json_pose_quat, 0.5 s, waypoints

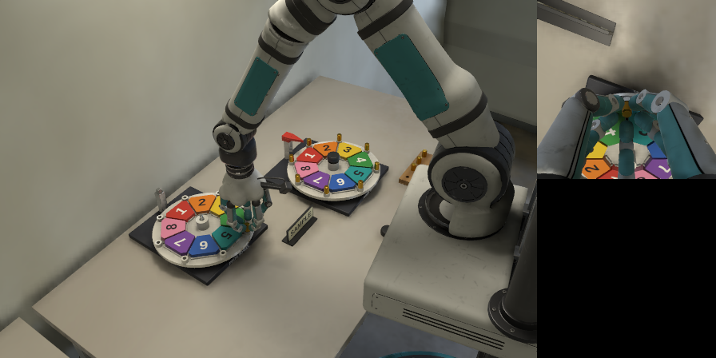R 508 5 78, 0 0 -100, 68 73 0, 21, tips 0 -18 146, 17 -5 146, 10 15 146, -11 15 146, -17 -6 146. Base. Camera 13 726 912, 40 -67 -63, -89 -46 -7
{"arm": {"position": [0.508, 0.005, 0.078], "rotation": [0.001, 0.368, 0.930, -0.001], "gripper": 0.021, "thumb": [0.000, -0.018, 0.146], "index": [0.017, -0.005, 0.146], "middle": [0.010, 0.015, 0.146], "ring": [-0.011, 0.015, 0.146], "little": [-0.017, -0.006, 0.146]}, "base": [0.000, 0.000, 0.000]}

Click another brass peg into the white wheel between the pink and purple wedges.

{"arm": {"position": [0.469, -0.040, 0.108], "rotation": [0.001, 0.365, 0.931, -0.001], "thumb": [0.000, -0.019, 0.146], "index": [0.018, -0.005, 0.147], "middle": [0.011, 0.015, 0.147], "ring": [-0.011, 0.016, 0.147], "little": [-0.018, -0.005, 0.146]}}
